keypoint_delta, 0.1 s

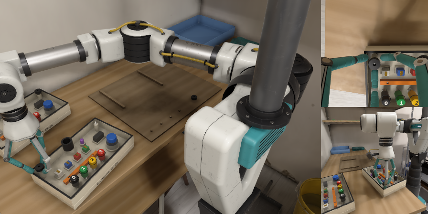R -348 642 498, 0 100 0, 88 0 47, 29, tips 0 -21 200, 18 10 199, -18 11 199. Base. Camera 711, 0 64 77, 100 0 0

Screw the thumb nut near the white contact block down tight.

R501500500524500482474500518t500500500i500500500m500500500 B500500500
